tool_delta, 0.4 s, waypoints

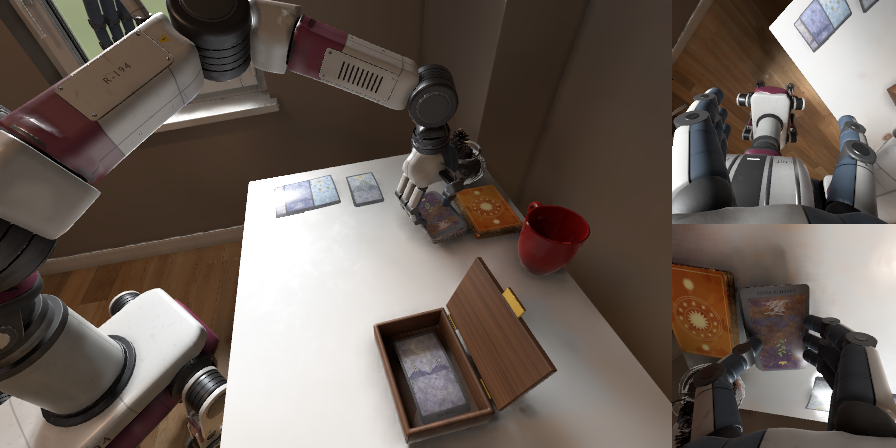R 135 459 486, 8 100 2, -94 8 -33, 47, tips 0 -35 145, 23 31 147, 0 30 147, -23 30 147. L -329 138 566, 0 100 0, 79 0 -61, 126, tips 0 76 145, 23 -74 147, 0 -74 147, -23 -74 147. Camera 512, -9 70 71, 99 12 0

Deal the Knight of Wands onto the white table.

R499500501501500501485t500511498i500495499m500497499r500496499 L500500500
